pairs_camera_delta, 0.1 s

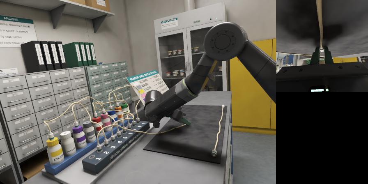R 240 152 815, 76 51 40, -40 -12 91, 14. Base. Camera 356, -13 -97 -19

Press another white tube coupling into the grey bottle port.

position x=+0 y=+0 z=+0 rotation rx=+0.0 ry=-0.1 rz=+0.1 grip=-14 | base forward=+0 left=+0 turn_left=+0.0
